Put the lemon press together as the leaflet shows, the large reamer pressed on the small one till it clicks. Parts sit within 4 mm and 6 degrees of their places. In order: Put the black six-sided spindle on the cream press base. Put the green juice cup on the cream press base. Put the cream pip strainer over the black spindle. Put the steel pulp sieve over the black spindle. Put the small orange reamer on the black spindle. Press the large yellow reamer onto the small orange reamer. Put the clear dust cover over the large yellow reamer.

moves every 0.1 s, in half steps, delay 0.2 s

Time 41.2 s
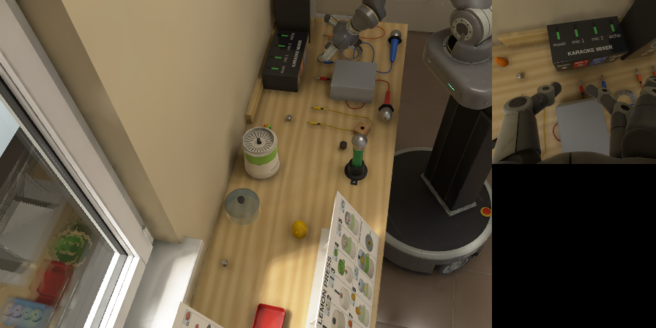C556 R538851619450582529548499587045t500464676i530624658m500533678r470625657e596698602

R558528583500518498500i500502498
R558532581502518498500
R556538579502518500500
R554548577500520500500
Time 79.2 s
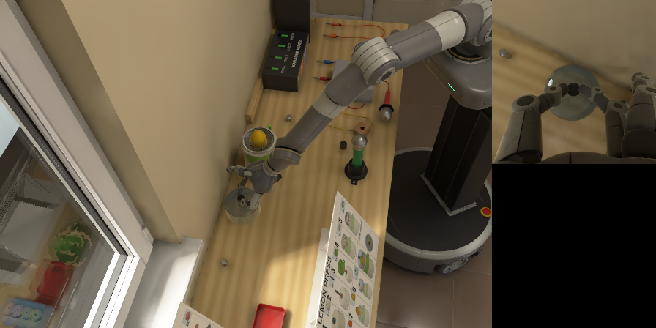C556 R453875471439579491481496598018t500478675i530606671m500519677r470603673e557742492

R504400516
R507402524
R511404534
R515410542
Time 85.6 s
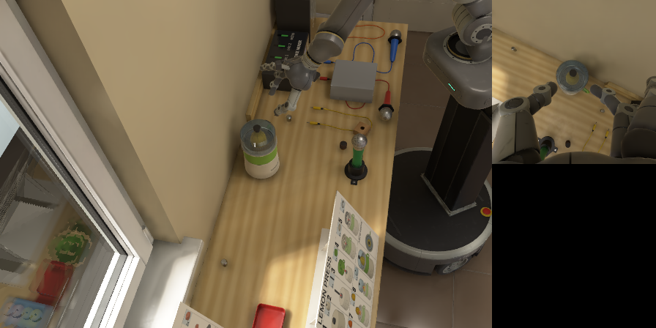C556 R488813522439579492481496598061t500457676i530624657m500541678r470618663e588679539

Rr500503497
Rr500503497
hold
Rr500505496
Rr500506495
hold
Rr500505496
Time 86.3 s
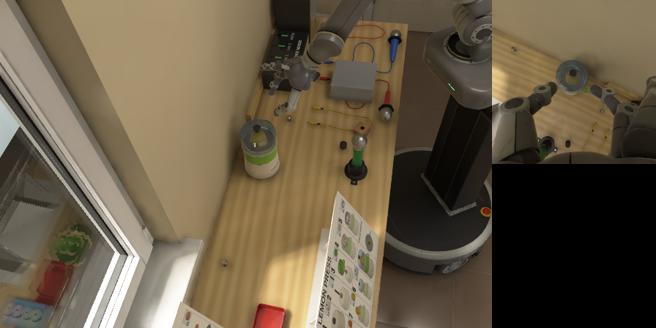C556 R488813522439579492481496598061t500457676i530624657m500541678r470617664e588679539

Rr500505496
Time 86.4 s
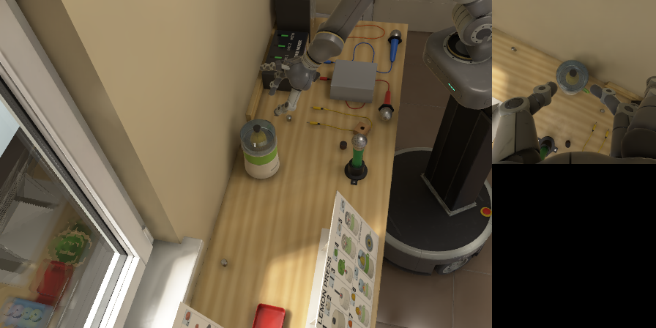C556 R488813522439579492481496598061t500457676i530624657m500541678r470619662e588679539

Rr500505496
Rr500503497
done
